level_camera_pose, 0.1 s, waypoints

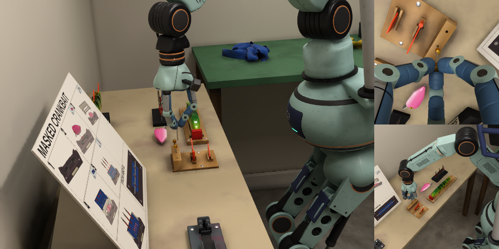R -52 445 1114, -1 100 -1, -100 -1 -10, 3, tips 0 -10 146, 8 5 146, -7 4 146. Base. Camera 1398, -2 38 93, 100 6 0
R487611529499600499400499490003t500500500i500500500m500500500 B500500500

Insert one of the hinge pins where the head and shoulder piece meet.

R489609547500600500400500490000t500512493i484490489m517491489
